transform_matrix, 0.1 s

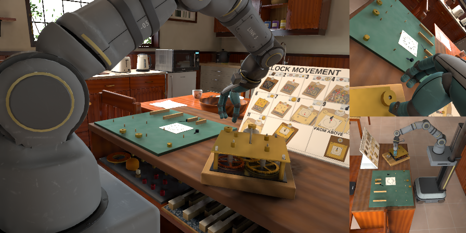R 577 83 130, 0 0 -100, 28 96 0, 35, tips 13 16 104, 20 63 106, 6 63 105. Base. Camera -28 -344 323, 65 71 -26, 74 -67 1
matrix: -0.960 0.281 0.000 0.577 0.281 0.960 0.001 0.083 0.000 0.001 -1.000 0.130; gripper: 0.035; thumb: 0.013 0.016 0.104; index: 0.020 0.063 0.106; middle: 0.006 0.063 0.105
base: 0.000 0.000 0.000

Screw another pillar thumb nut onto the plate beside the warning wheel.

matrix: -0.960 0.280 -0.001 0.577 0.280 0.960 0.001 0.083 0.001 0.001 -1.000 0.132; thumb: 0.013 0.015 0.104; index: 0.020 0.064 0.106; middle: 0.005 0.063 0.106
